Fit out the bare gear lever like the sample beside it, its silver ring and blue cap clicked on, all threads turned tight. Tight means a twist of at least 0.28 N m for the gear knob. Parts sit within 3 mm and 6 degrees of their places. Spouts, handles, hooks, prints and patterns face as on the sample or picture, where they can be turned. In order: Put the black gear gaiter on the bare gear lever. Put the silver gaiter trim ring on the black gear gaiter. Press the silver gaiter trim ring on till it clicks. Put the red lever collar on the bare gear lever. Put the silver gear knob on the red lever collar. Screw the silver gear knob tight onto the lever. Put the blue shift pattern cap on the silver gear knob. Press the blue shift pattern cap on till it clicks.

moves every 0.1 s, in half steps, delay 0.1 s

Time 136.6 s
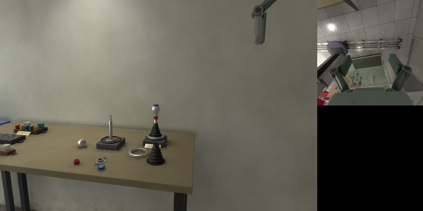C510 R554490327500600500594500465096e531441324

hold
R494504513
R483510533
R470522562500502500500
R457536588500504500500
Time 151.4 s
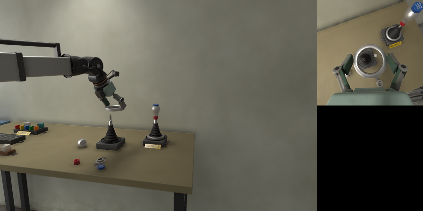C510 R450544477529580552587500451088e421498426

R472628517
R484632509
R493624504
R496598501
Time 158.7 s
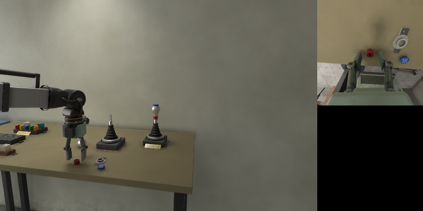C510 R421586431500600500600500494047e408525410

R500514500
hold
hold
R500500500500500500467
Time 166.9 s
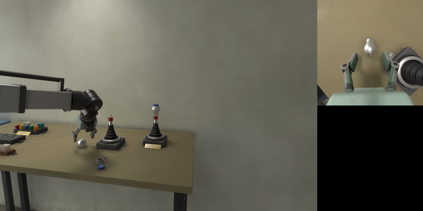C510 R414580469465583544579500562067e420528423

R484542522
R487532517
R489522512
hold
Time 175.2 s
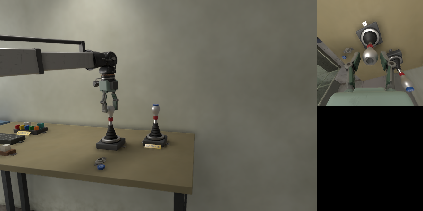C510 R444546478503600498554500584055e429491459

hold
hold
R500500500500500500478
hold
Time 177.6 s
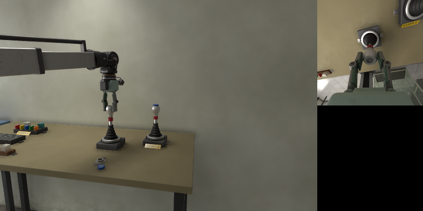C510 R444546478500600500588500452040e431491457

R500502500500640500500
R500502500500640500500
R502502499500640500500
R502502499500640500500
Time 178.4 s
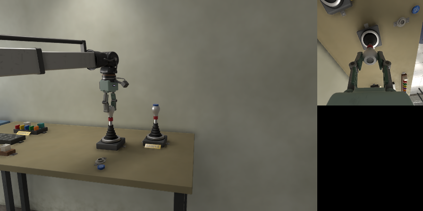C510 R444546479500600500448500415040e431491457

R501502497500640500500
R501502497500640500500
R501502497500640500500
R501502497500632500500
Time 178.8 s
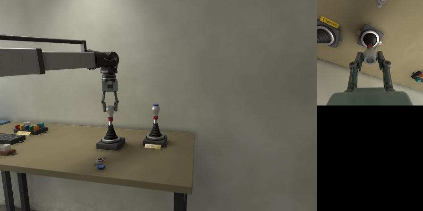C510 R444546479500600500401500489040e431491457

R501502497500596500500
hold
hold
hold
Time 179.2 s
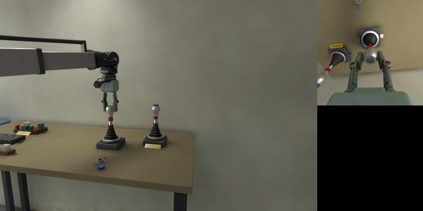C510 R444546479500600500404500530040e431491457

hold
hold
R499502498500500500510
hold
hold
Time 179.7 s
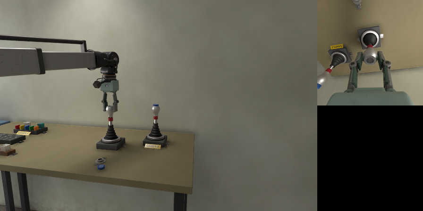C510 R444546479500600500405500531043e431491457

hold
R500498500500474500500
R500498500500430500500
R500500500500390500500
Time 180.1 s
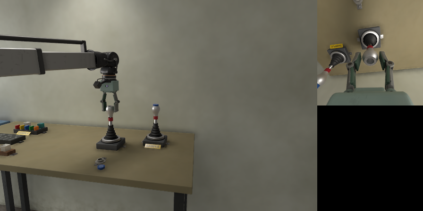C510 R444546478500600500403500524050e431491457

R500500500500366500500
R500500500500358500500
R500500500500356500500
R500500500500356500500
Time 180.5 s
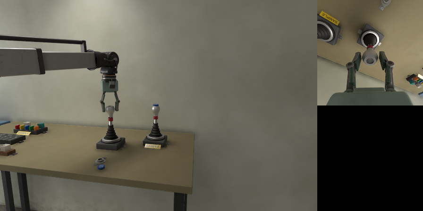C510 R444546478500600500413500451050e431491457

R500500500500356500500
R500500500500356500500
R500500500500356500500
R500500500500358500500
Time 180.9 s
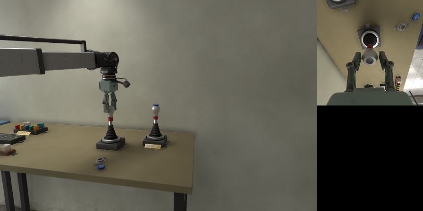C510 R444546478500600500488500401050e431491457

R500500500500358500500
R500500500500356500500
R500500500500356500500
R500500500500356500500
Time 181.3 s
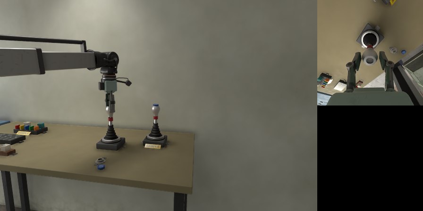C510 R444546478500600500557500418050e431491457

R500500500500356500500
R500500500500356500500
R500500500500356500500
R500500500500356500500
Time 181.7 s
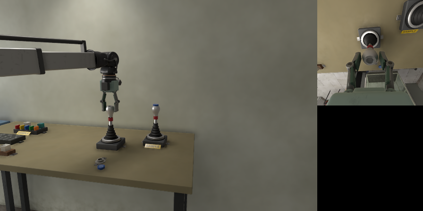C510 R444546478500600500599500487050e431491457

R500500500500356500500
R500500500500356500500
R500500500500356500500
R500500500500356500500
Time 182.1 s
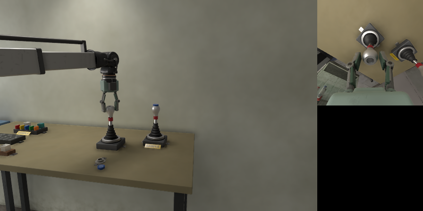C510 R444546478500600500576500565050e431491457

R500500500500358500500
R500500500500358500500
R500500500500356500500
R500500500500356500500
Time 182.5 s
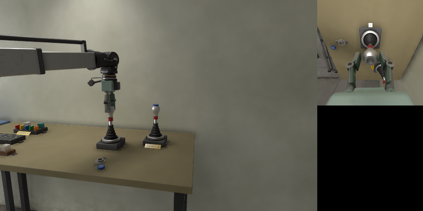C510 R444546478500600500504500600050e431491457

R500500500500356500500
R500500500500382500500
R500500500500426500500
hold
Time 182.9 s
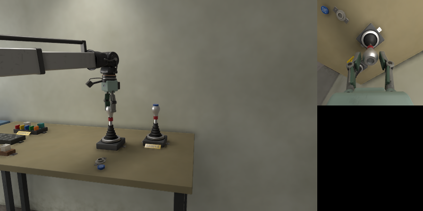C510 R444546478500600500433500574050e431491457

R500500500500490500500
R500500500500498500483
hold
hold
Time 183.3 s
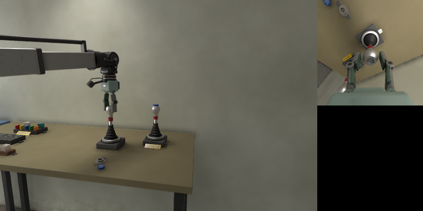C510 R444546478500600500427500568050e431491457

hold
hold
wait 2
R500500500500500500490
hold
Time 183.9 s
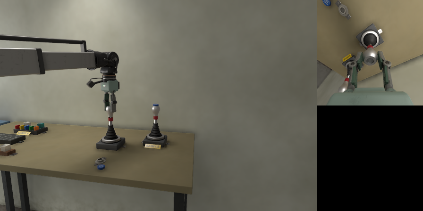C510 R444546479500600500427500569040e431491457

hold
hold
hold
R500500500500546500500
R500500500500592500500
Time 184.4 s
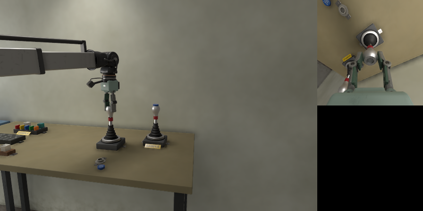C510 R444546479500600500428500569040e431491457

R500500500500628500500
R500500500500640500500
R502500499500644500500
R502500499500644500500
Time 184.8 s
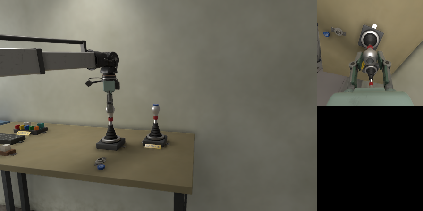C510 R444546479500600500490500599040e431491457

R502500499500644500500
R500500500500644500500
R500500500500644500500
R499500498500644500500
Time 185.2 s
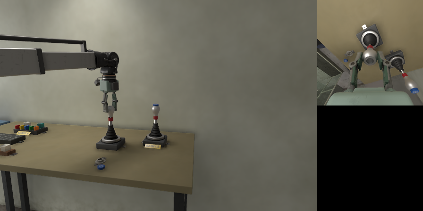C510 R444546479500600500567500574040e431491457

R499500498500644500500
R501500497500644500500
R501500497500644500500
R499500498500644500500
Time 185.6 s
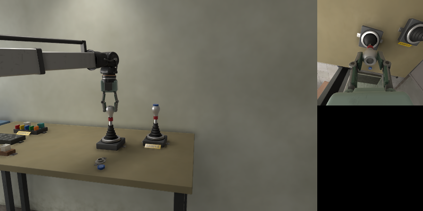C510 R444546479500600500600500500040e431491457

R499500498500644500500
R499500498500644500500
R499500498500644500500
R499500498500644500500
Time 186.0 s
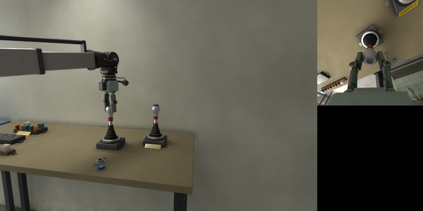C510 R444546479500600500567500426040e431491457

R499500498500644500500
R499500498500644500500
R499500498500644500500
R499500498500644500500
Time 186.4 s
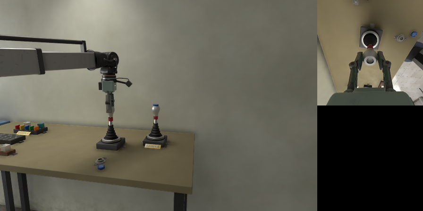C510 R444546479500600500491500400040e431491457

R500500500500644500500
R500500500500644500500
R500500500500644500500
R500500500500644500500
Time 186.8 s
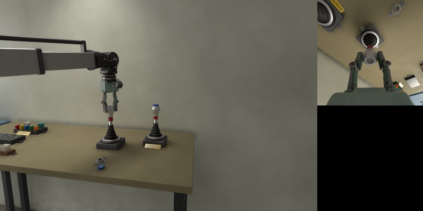C510 R444546479500600500420500440040e431491457

R500500500500644500500
R500500500500636500500
R500500500500598500500
hold
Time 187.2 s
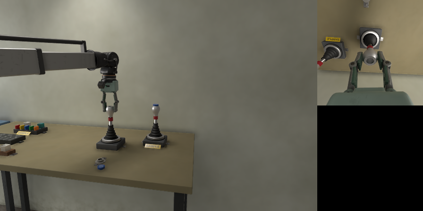C510 R444546478500600500401500517040e431491457

hold
hold
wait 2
R500500500500500500510
hold
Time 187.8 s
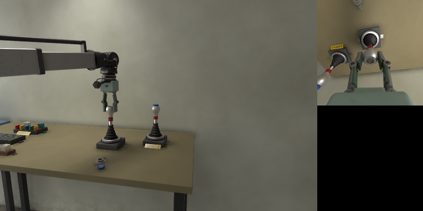C510 R444546478500600500405500530040e431491457

hold
hold
R500500500500476500500
R500500500500432500500
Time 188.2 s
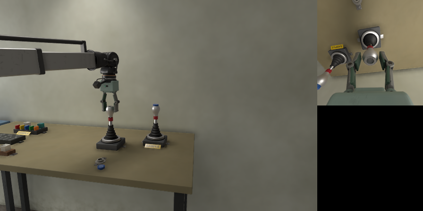C510 R444546478500600500405500530050e431491457

R500500500500390500500
R500500500500366500500
R500500500500358500500
R500500500500356500500
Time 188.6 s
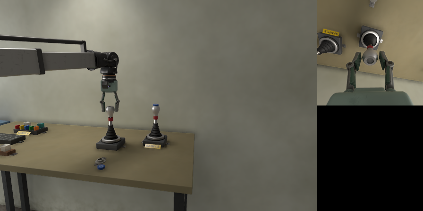C510 R444546478500600500402500480050e431491457

R500500500500356500500
R500500500500356500500
R500500500500356500500
R500500500500356500500
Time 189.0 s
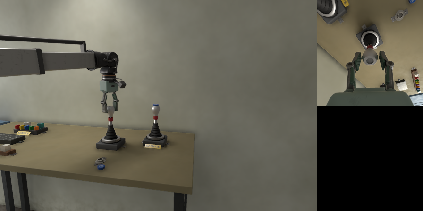C510 R444546478500600500458500409050e431491457

R500500500500358500500
R500500500498358501500
R500500500498356501500
R500500500500356500500
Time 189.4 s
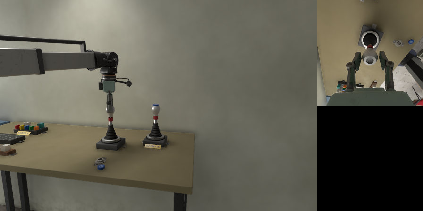C510 R444546478500600500529500404050e431491457

R500500500500356500500
R500500500500356500500
R500500500500356500500
R500500500500356500500
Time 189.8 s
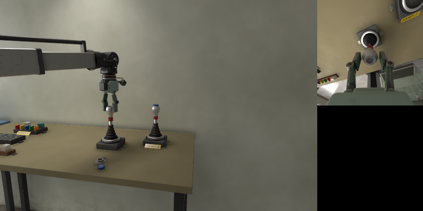C510 R444546478500600500590500457050e431491457

R500500500500356500500
R500500500500356500500
R500500500500356500500
R500500500500356500500
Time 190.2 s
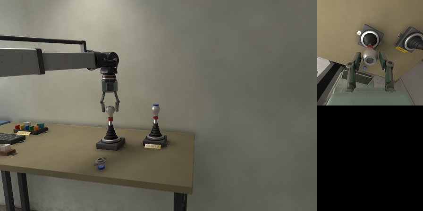C510 R444546478500600500592500538050e431491457

R500500500500356500500
R500500500500356500500
R500500500500356500500
R500500500500356500500
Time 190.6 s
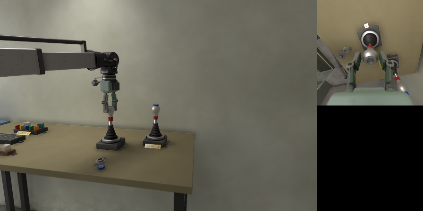C510 R444546478500600500524500597050e431491457

R500500500500356500500
R500500500500356500500
R500500500500382500500
R500500500500426500500
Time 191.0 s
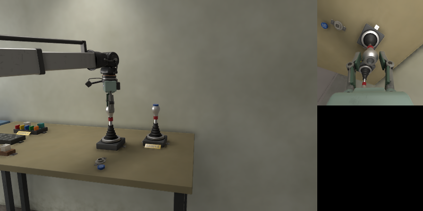C510 R444546478500600500444500583050e431491457

hold
hold
R500500500500498500483
hold
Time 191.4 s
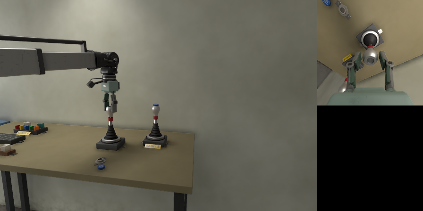C510 R444546478500600500427500568050e431491457

hold
hold
hold
hold
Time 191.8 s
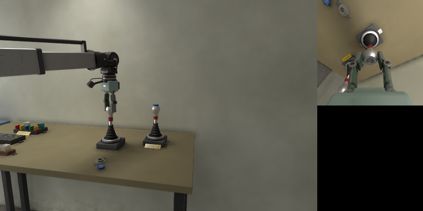C510 R444546479500600500427500568040e431491457

hold
R500500500500500500490
hold
hold
R500502500500546500500
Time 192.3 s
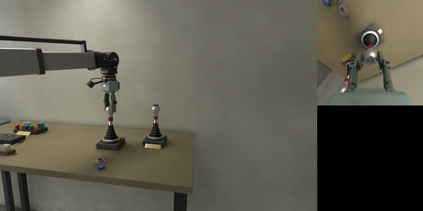C510 R444546479500600500427500568040e431491457

R500502500500594500500
R500502500500630500500
R500502500500640500500
R500502500500642500500
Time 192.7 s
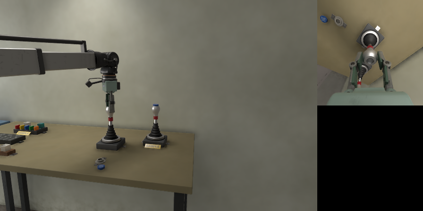C510 R444546479500600500460500592040e431491457

R500502500500644500500
R500502500500644500500
R502502499500644500500
R502502499500644500500
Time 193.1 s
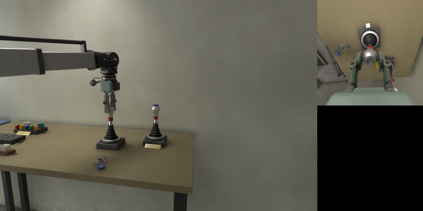C510 R444546479500600500541500591040e431491457

R499502498500644500500
R499502498500644500500
R499502498500644500500
R499502498500644500500
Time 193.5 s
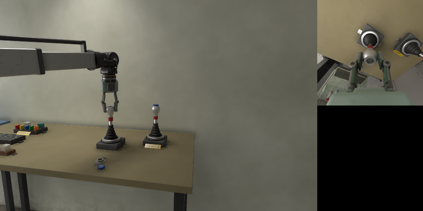C510 R444547479500600500595500531040e431491457

R499502498500644500500
R499502498500644500500
R499502498500644500500
R499502498500644500500
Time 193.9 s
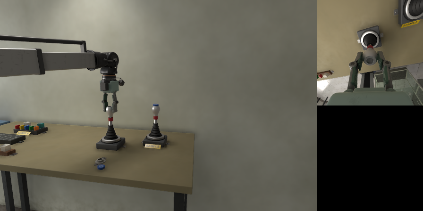C510 R444547479500600500581500442040e431491457

R499502498500644500500
R499502498500644500500
R499502498500644500500
R499502498500644500500
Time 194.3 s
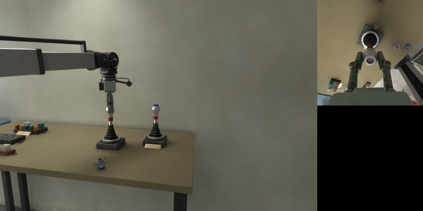C510 R444547479500600500511500401040e431491457

R499502498500644500500
R500502500500644500500
R500502500500642500500
R500502500500642500500
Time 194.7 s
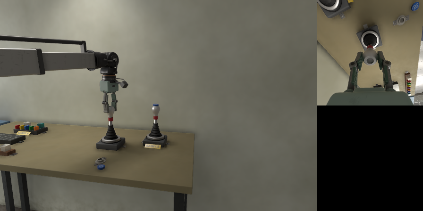C510 R444547479500600500442500418040e431492457

R500502500500644500500
R500502500500644500500
R500502500500636500500
R500502500500598500500
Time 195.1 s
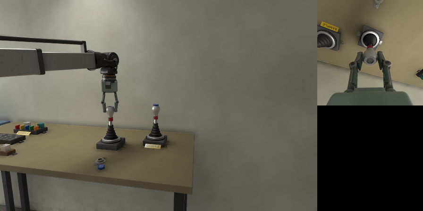C510 R444547479500600500401500488040e431492457

hold
hold
hold
hold
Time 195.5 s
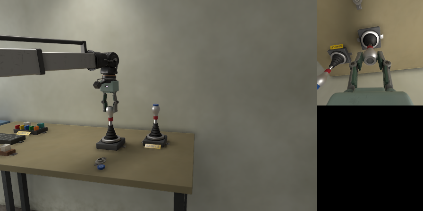C510 R444547479500600500405500530040e431492457

R500500500500500500500
hold
R500500500500500500510
hold
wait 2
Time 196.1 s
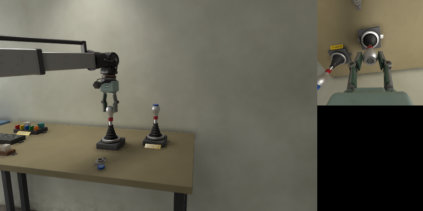C510 R444547478500600500405500530050e431492457

R500500500500476500500
R500500500500432500500
R500500500500390500500
R500500500500366500500
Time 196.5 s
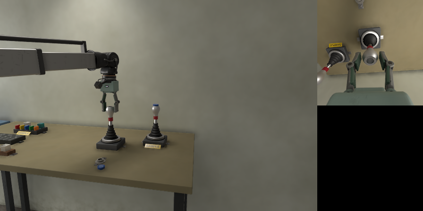C510 R444547478500600500402500518050e431492457

R500500500500358500500
R500500500500356500500
R500500500500356500500
R500500500500356500500
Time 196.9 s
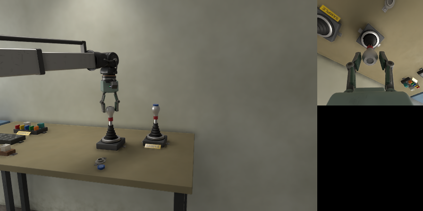C510 R444547478500600500418500442050e431492457

R500500500500356500500
R500500500500356500500
R500500500500356500500
R500500500500356500500
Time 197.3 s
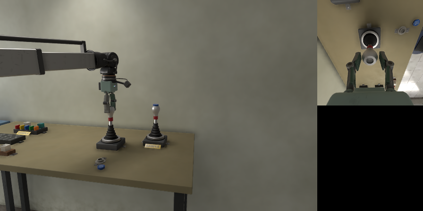C510 R444547478500600500488500401050e431492457

R500500500500358500500
R500500500498358501500
R500500500498356501500
R500502500498356501500
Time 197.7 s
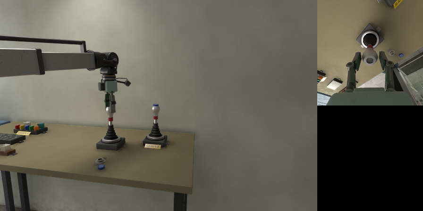C510 R444547478500600500565500424050e431492457

R500502500500356500500
R500500500500356500500
R500500500500356500500
R500500500500356500500
